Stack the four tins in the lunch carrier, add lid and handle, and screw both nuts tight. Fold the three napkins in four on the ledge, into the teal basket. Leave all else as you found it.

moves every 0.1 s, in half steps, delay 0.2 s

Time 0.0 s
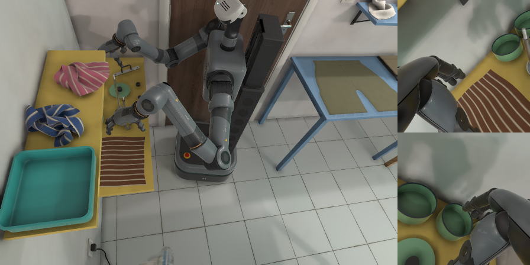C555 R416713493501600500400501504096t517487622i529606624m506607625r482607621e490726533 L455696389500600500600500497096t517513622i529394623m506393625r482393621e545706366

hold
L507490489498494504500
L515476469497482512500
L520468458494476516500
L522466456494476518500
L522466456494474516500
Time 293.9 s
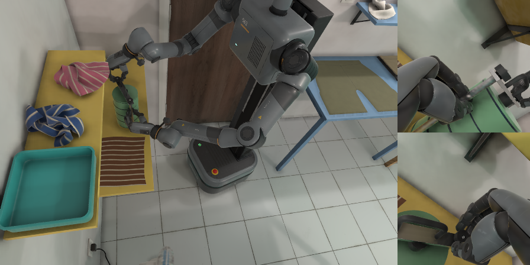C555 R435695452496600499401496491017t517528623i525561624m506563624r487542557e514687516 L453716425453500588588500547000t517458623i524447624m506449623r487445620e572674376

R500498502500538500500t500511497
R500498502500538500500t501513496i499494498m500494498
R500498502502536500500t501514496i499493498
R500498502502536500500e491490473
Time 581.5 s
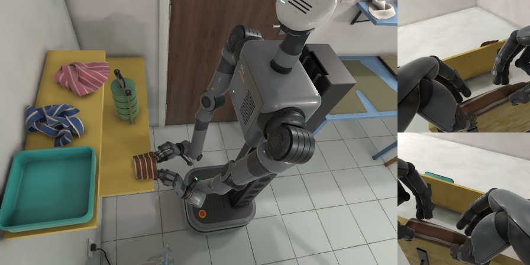C555 R486755387421500439500400500022t517525624i525564625m506563625r487540567e541697436 L490756368404500529500600500022t517475624i525437625m506437625r487460567e560697346

Rt500505500i500495500m500494500 Lt500495500i499505500m500506500
Rt500505500i500495500m500494500 Lt500495500i499505500m500506500
Rt500505500i500495500m500494500 Lt500495500i499506500m500506500
Rt500505500i500495500m500494500 Lt500495500i499506500m500506500
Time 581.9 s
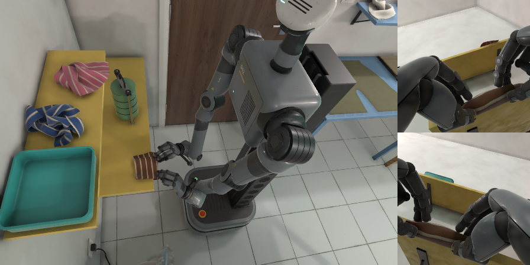C555 R486755387421500439500400500010t517531624i524558625m506557625r487540567e541697436 L490756368404500529500600500010t517469624i524443625m506444625r487460567e560697346

Rt500505500i499495500m500494499 Lt500495500i499506499m500506499
Rt500505500i499494500m500495499 Lt500494500i499506499
Rt500507500i499494499 Lt500493499m500504499
Rt500506499 Lt500495499i500502499m500502499
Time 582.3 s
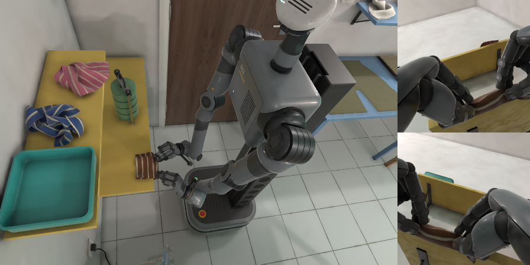C555 R486755387421500439500400500001t517535624i524553625m506551625r487540567e541697436 L490756368404500529500600500000t517466624i524449625m506450625r487460567e560697346

Rt501513496i499493498m500493497r500500499 Lt502483494i499508497m500509496r500500498
Rt503525490i499488495m500487493r500500497 Lt503471488i499513494m500514492r500500497
Rt504535484i499483492m500483490 Lt504465484i499516492m500516490
Ri499483492r500500497 Lm500515491r500500497
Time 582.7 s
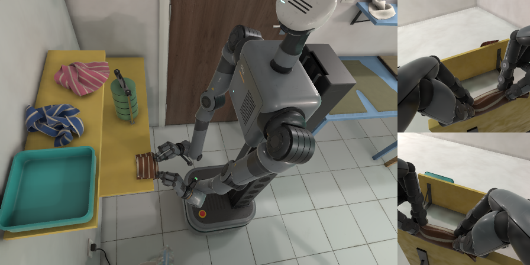C555 R486755387421500439500400500000t516535625i524550625m506550626r487540565e541697436 L490756368404500529500600500000t516465624i524451624m506452625r487460565e560697346

Rr500500497e488498515 Lr500500497e488498475
R500498502t505535484r500500497 L500496500t505467485r500500497e475496447
R500496502r500500497e472496539 L500494500i499516493r500500497e471494429
R502494500r500500497e471496547 L502494496r500500497e483496450
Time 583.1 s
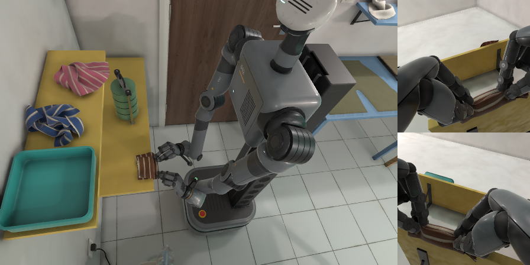C555 R486755387420500439500400500000t516535625i524550625m506550625r487540562e541697436 L490755368404500529500600500000t515464624i524451624m506452625r487460561e558697341

R502494502e480498536 L502494498e495498469
R502494502r500501498e489498527 L502492500r500499498e497496472
R504492500r500501498e491498527 L504492500e499498474
R504492500e493498527 L504492498r500499499e500496478
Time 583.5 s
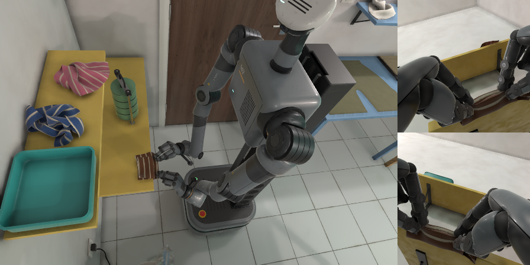C555 R486754387420500439500400500000t516535625i524550625m506549625r487541558e536696444 L490754368404500528500600500000t515464624i524451624m506452625r487460558e556696333

R504492502r500501499e494498523 L504494498r500499499e502498480
R504494502e496498522 L504492500r500499499e504498480
R504494502r500501499e498498520 L504492500r500499499e506498482
R504492500500500500500e500498518 L502492498e506498484
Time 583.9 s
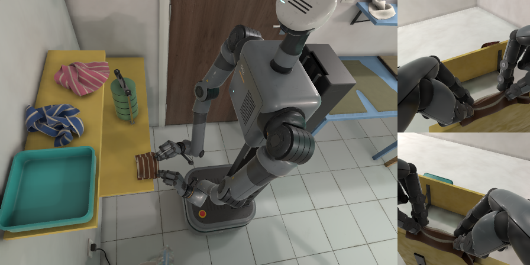C555 R487752387420500439500400500000t516535625i524550625m506549625r487542557e535696449 L491753368404500528501600500000t515464624i524451624m506452625r487458557e556696328

R502494500e500498516 L502494498r500499500e505498486
R500494500e502500516 L500492498e505498486
R500496502
hold
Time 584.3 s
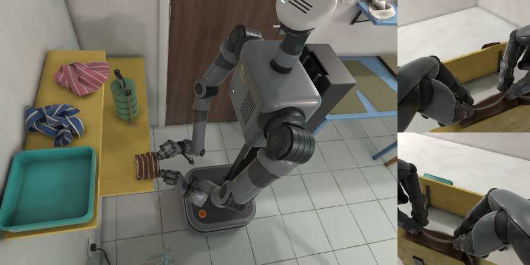C555 R487751387420500439500400500000t516535625i524550625m506549625r486542556e535696453 L491751368404500528500600500000t515464624i524451624m506452625r486457556e557695325

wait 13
Rt504533485i499485493m500486491r500500501 L502502500t505469486i499514493m500513492
R500502502t502514495i500502500m500503498r500499503 Lt503487496i500496501m500496499r500501503e510504505
R502504502t500482501i503529503m500530502r500499505 L502504500t501519501i503469503m500469502r500503507
Rt500465500i504541501m500541500r500497507 L504504498t501536500i504459501m500457501r500501507
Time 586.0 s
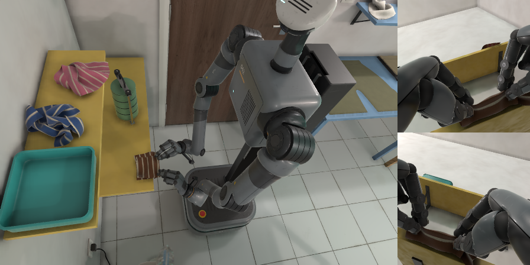C555 R488751387421500439500400500000t516535625i524550625m506550625r486542557e535696453 L491751368404500529500600500000t515464624i524451625m506452625r486457557e557695324

R502504500t500461500i503534499m500534499r500498507 L504504500t500540499i503467499m500465499r500501506
R502504500t500476498i502516498m500519498r500500506 Lt500523498m500481497r500500504
R502504498t500491499i501507498m500507499r500501503 L502504502i501492498m500493498r500501503
R502502498t500498499
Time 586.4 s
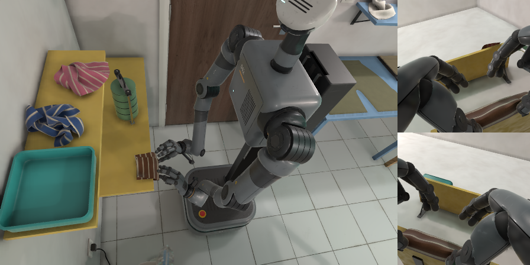C555 R488752388420500439500400500072t517502624i527590626m506591625r487540566e536696452 L492752368404500529500600500073t517499624i527411626m506409625r487459565e559696326

R502502500 L502502500
hold
hold
hold
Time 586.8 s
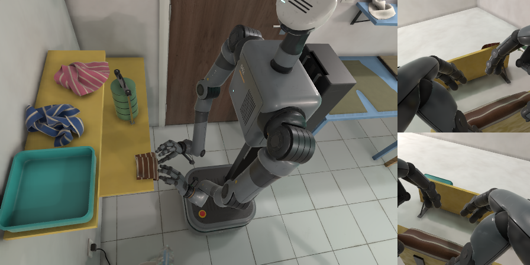C555 R488752388420500439500400500077t517500623i528593625m506594625r487540567e536696451 L492752368404500529500600500078t517501623i528406625m506406624r487460567e559696327

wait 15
R500498500e501504512 L500498500e505504492
Re495506526 Le502506478
Re488512535 L500498500e498510464
Re482514542 Le494514455
Re479518546 Le495518451
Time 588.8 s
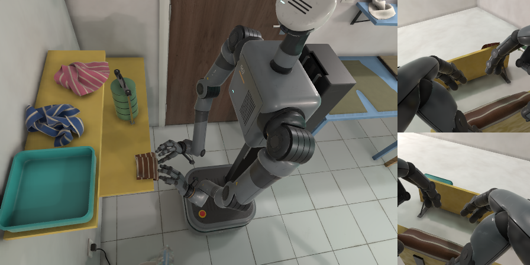C555 R488752388420500440500400500077t517500623i528594625m506594625r487540567e536697453 L492752368404500528501600500078t517501623i528406625m506406624r487460567e560697325

Re479520546 L498498500500502502500e495520451
Re482520542 Le494520455
R500500500e484520537 Le496518461
Re487518529 Le497516468
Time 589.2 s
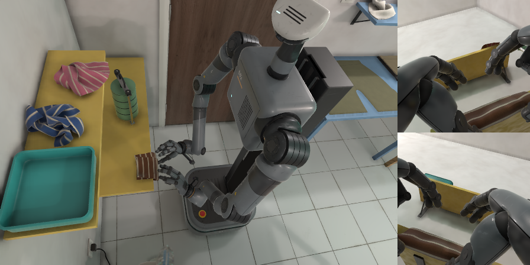C555 R488752388420500440500400500077t517500623i528594625m506594625r487540567e531702464 L492752368404500529500600500078t517501623i528406625m506406624r487460567e558702313

R502500500e492514521 L500500500e496514478
Re495510514 L500502500e497510488
hold
hold
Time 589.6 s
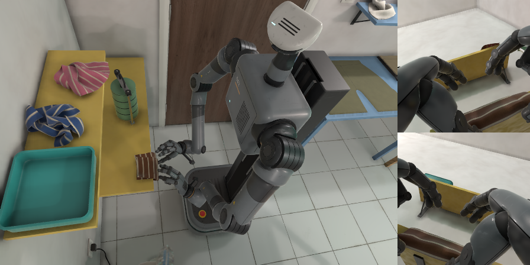C555 R488752388420500440500400500077t517500623i528594625m506594625r487540567e529705470 L492752368404500529500600500078t517501623i528406625m506406624r487460567e558704307

hold
hold
Le512504499
Le538512500
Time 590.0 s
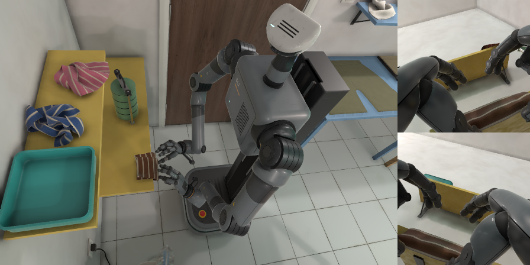C555 R488752388420500439500400500077t517500623i528594625m506594625r487540567e529705470 L492752368404500529500600500078t517501623i528406625m506406624r487460567e558705307

Le558516504
L502500498e563518510
Le563516516
L500500498e560516522
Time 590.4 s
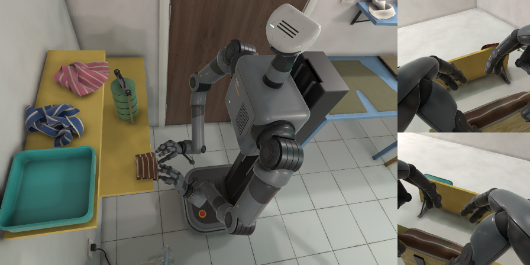C555 R488752388420500439500400500077t517500623i528594625m506594625r487540567e529705470 L492752368404500529500600500078t517501623i528406625m506406624r487460567e568708308

Le558516528
Le555514534
L502500498e550512539
Le544510541
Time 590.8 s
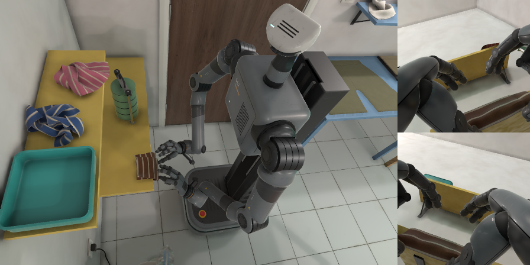C555 R488752388420500439500400500077t517500623i528594625m506594625r487540567e529705470 L492752368404500529500600500078t517501623i528406625m506406624r487460567e580711314

hold
hold
hold
hold
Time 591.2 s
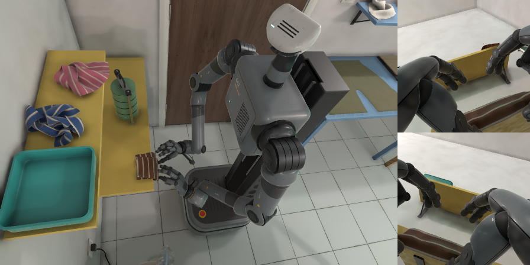C555 R488752388420500439500400500077t517500623i528594625m506594625r487540567e529705470 L492752368404500529500600500078t517501623i528406625m506406624r487460567e586713320

hold
Re529510507 L500500500
R500500498e555518512
Re563518508
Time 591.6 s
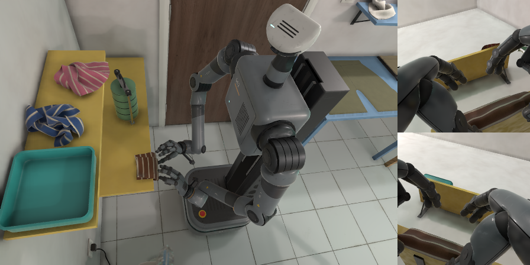C555 R488752388420500439500400500077t517500623i528594625m506594625r487540567e531706470 L492752368404500529500600500078t517501623i528406625m506406624r487460567e586712320

Re562518504
Re562516498
Re561514492
Re560514486
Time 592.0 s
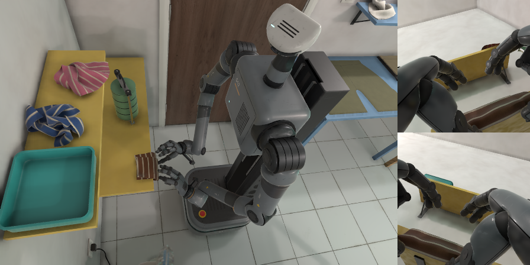C555 R488752388420500439500400500077t517500623i528594625m506594625r487540567e545710471 L492752368404500529500600500078t517501623i528406625m506406624r487460567e586713320

R502500500e556512481
Re536508485
hold
hold
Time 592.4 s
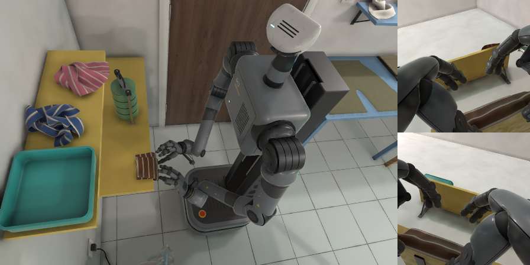C555 R488752388420500440500400500077t517500623i528594625m506594625r487540567e554712469 L492752368404500529500600500078t517501623i528406625m506406624r487460567e586713320

R498508500 L498506500498498500500
R496514500 L496512502
R494518499500498498500 L494514501
R492518499 L492514501
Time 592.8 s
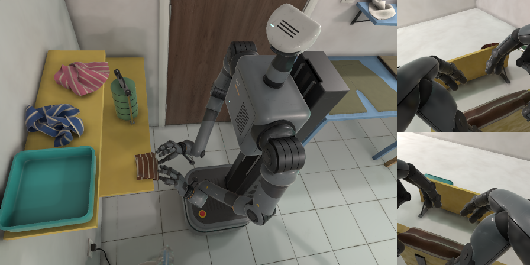C555 R488754388420500439500400500077t517500623i528594625m506594625r487540567e555713467 L492753368404500528500600499078t517501623i528406625m506406624r487460567e585713321

R488512499 L488512501
R484506496 L482506498
R482502498 L482502496
R482500498 L484502496
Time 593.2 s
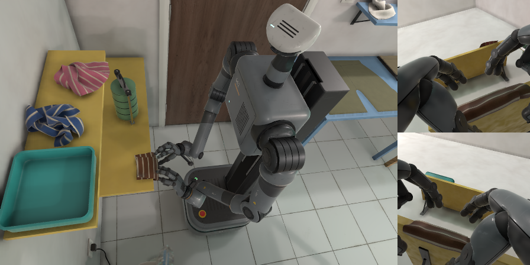C555 R486756387421500439499400500077t517500623i528594625m506594625r487540567e553713464 L489756368404500528500600500078t517501623i528406625m506406624r487460567e581714323

R484500496 L486500499
R486500497 L486498499
L492500497
hold
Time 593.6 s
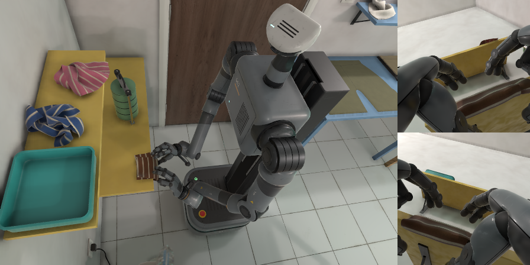C555 R482756387421500439499400500077t517500623i528594625m506594625r487540567e551713462 L486756368404500528500600499078t517501623i528406625m506406624r487460567e579714324

L500500500
hold
Rt500504500i500498500m500498500 Lt500496500i500503500m500503500
Rt500506500i500495500m500496500 Lt500493500i499505500m500506500
R500498500t500506500m500496500 L500498500i499505500
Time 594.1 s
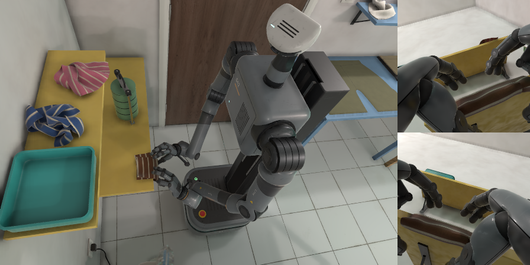C555 R482756387421501439499400500076t517501623i528593625m506593625r487540567e551713462 L485756367404500528500600499077t517500623i528407625m506407624r487460567e578714324

R500496500t500506500i500495500m500495500 L500496500t500494500i499505500m500505500
R500496500t500506500i500495500m500495500 L502496500t500494500i499505500m500505500
R500496500t500505500i500495500m500495500 L502496500t500495500i500505500m500505500
R502494500t500505500i500495500m500495500 L502494500t500495500i500505500m500505500
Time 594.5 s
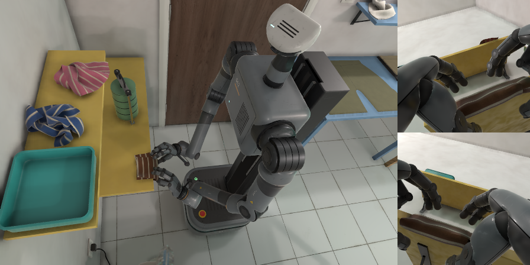C555 R482756387421501439499400500062t517508623i527587625m506587625r487540567e551713463 L485755367404500528500600500062t517492623i527413625m506414624r487460567e579714323

R504494500t500504500i500495500m500495500 L502494500t500495500i500505500m500505500
R504494500t500504500i500495500m500495499 L504494500t500495500i500505500m500505500
R504492500t500504500i500495500m500494499 L504492500t500496500i500505500m500505500
R506492501t500504500i500495500m500495500 L504492500t500496500i500505500m500505500
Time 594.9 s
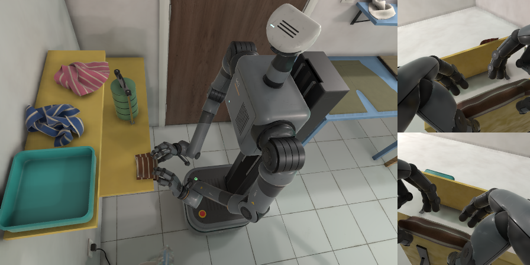C555 R482755387421501439499400500052t517513623i527581625m506582625r487540567e551713464 L486754368404500528500600499051t517487623i527419625m506419624r487460567e580713322

R506494503t500504500i500495500m500495500 L504494500t500496500i500505500m500504500
R504494500t500504500i500495500m500496500 L504494500i500505500m500504500
R502494500i500495500m500495500 L502492500t500497500i500505500m500504500
R500492500t500504500i500495500m500495500 L500492500t500497500i500505500m500504500
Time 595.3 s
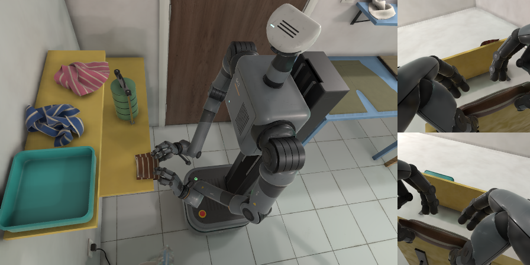C555 R483753387421501439499400500040t517518623i526574625m506575624r487540567e553713466 L487753368404500528500600499039t517482623i526426625m506426624r487460567e582713321

R500492500i500495500m500495500 L500492500t500496500i500505500m500504500
R500494500t500504500i499495500m500495500 L500494500t500496500i500505500m500504500
Rt500504500i500495500m500495500 Lt500496500i500505500m500504500
R500498500t500504500i499495500m500495500 Lt500496500i500505500m500504500
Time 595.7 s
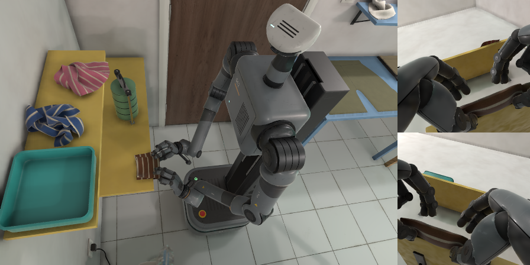C555 R483752387421501439499400500030t517522623i525568625m506569624r487540567e553712467 L487751368404500528500600499030t517478623i525432625m506431624r487460567e583713320

Rt500504500i499495500m500495500 Lt500496500i500505500m500504500
Rt500504500i499494500m500495500 Lt500496500i500505500m500504500
Rt500504500i499494500m500495500 Lt500496500i500505500m500504500
Rt500504500i499494500m500495500 Lt500496500i500505500m500504500
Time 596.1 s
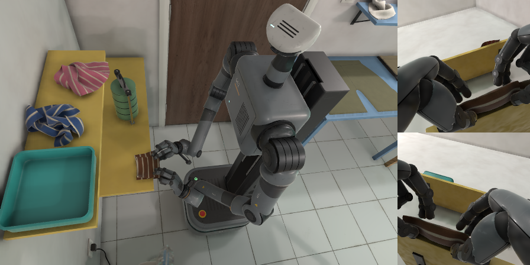C555 R483751387421501439499400500021t517526623i525563625m506563624r487540567e553712467 L487751368404500528500600499021t517474623i525437625m506435624r487460567e583713320

Rt500504500i499494500m500495500 Lt500496500i499505500m500504500
Rt500505500i499494500m500495500 Lt500496500i499505500m500504500
Rt500505500i499493500m500495500 Lt500496500i499506500m500505500
Rt500505500i499493499m500495500 Lt500496500i499506500m500505500
